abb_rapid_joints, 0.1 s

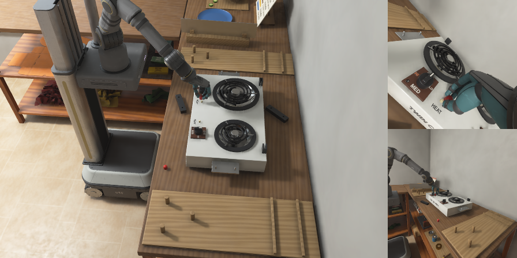R joints 54 25 21 103 29 26 -60, 491 -228 114, 0 0 -100, 100 0 0, 8, tips 12 25 104, 18 45 105, 3 48 105. Torso joints 551. Base. Camera 562 -1340 1140, -6 67 -74, 100 9 0
MoveAbsJ [54.5,24.6,21.3,103.1,29.1,26.3,-60.4], vmax, fine, tool0;
g_MoveTo 8.5;
Set_thumb [11.6,25.5,104.3];
Set_index [17.9,45.1,105.0];
Set_middle [3.0,48.1,105.1];
Set_torso [550.7];
Set_base [0.0,0.0,0.0];

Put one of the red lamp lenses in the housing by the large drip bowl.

MoveAbsJ [54.4,25.1,21.4,103.2,29.2,25.8,-60.6], vmax, fine, tool0;
g_MoveTo 0.0;
Set_thumb [12.7,33.3,102.2];
Set_index [17.4,39.9,103.1];
Set_middle [3.4,44.5,103.5];
Set_base [0.0,-0.1,0.0];
